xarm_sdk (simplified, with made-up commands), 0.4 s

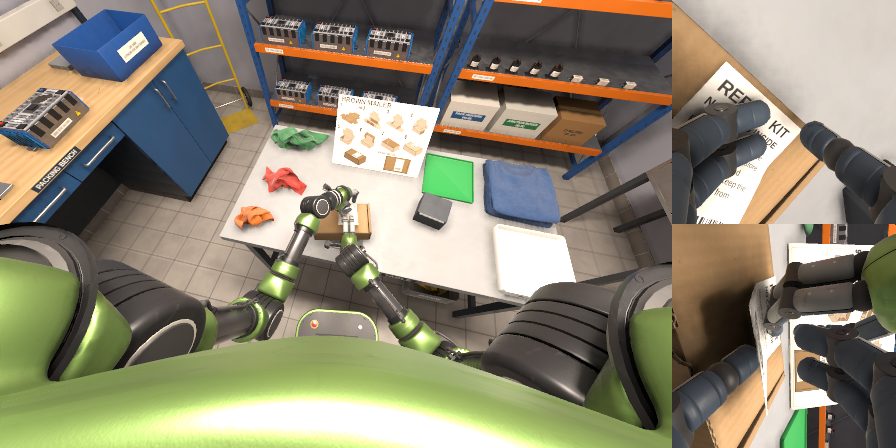R 482 -15 115, 95 7 -31, 31 2 95, 22, tips 0 -24 146, 12 15 147, -12 15 147. L 577 -23 94, 34 -33 -88, 63 -61 47, 19, tips 0 19 145, 12 -17 146, -12 -18 146. Base. Camera 94 4 868, 45 3 -89, 6 -100 0
right.set_servo_cartesian([482.1, -15.5, 114.7, 108.0, 0.0, 94.0])
right.set_gripper_position(145)
right.move_thumb(0.0, -23.5, 146.2)
right.move_index(11.5, 15.1, 146.7)
right.move_middle(-11.5, 15.2, 146.9)
left.set_servo_cartesian([576.8, -22.9, 94.0, 151.8, 0.0, 46.1])
left.set_gripper_position(128)
left.move_thumb(0.0, 18.7, 145.1)
left.move_index(11.5, -17.0, 146.2)
left.move_middle(-11.5, -17.8, 146.5)
base.move(0.0, 0.0, 0.0)

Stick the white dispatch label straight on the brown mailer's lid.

right.set_servo_cartesian([472.9, -16.3, 114.5, 108.0, 0.0, 94.0])
right.set_gripper_position(106)
right.move_thumb(0.0, -16.9, 144.7)
right.move_index(11.5, 15.2, 146.7)
right.move_middle(-11.5, 15.3, 146.8)
left.set_servo_cartesian([576.5, -22.6, 90.4, 151.9, 0.0, 46.1])
left.set_gripper_position(167)
left.move_thumb(0.0, 18.0, 145.1)
left.move_index(11.5, -25.0, 149.3)
left.move_middle(-11.5, -21.5, 148.0)
base.move(0.1, 0.0, 0.0)
